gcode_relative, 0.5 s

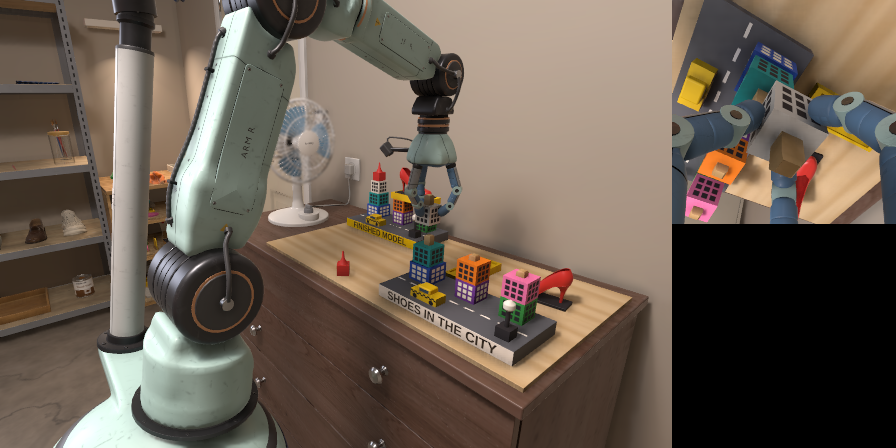R 428 14 1063, 0 1 -100, 100 -1 0, 34, tips 0 -22 146, 23 13 146, -24 14 146. Base. Camera -187 -481 1275, 58 76 -30, 79 -61 -1

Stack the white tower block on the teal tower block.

G91 G1 X0.8 Y-19.2 Z1.4 A-0.1 B-0.1 C-0.2 S19.0
